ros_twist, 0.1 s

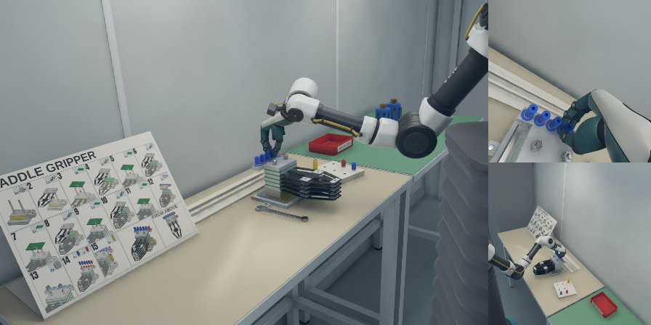R 560 -393 988, 5 -6 -100, 78 -62 8, 5, tips 16 36 124, 25 55 125, 7 57 125, -10 43 56, -22 41 51. Base. Camera 383 853 1394, 20 -92 -33, -98 -19 -7

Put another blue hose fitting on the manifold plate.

twist: {linear: {x: 0.000, y: 0.000, z: 0.000}, angular: {x: 0.00, y: 0.00, z: 0.00}}
gripper: {position: 0.000}
thumb: {thumb_x: 0.001, thumb_y: -0.029, thumb_z: 0.012}
index: {index_x: 0.003, index_y: 0.019, index_z: 0.010}
middle: {middle_x: -0.001, middle_y: 0.010, middle_z: 0.006}
ring: {ring_x: 0.000, ring_y: 0.000, ring_z: 0.000}
little: {little_x: 0.000, little_y: 0.000, little_z: 0.000}
cmd_vel: {linear: {x: 0.000, y: 0.000}, angular: {z: 0.00}}
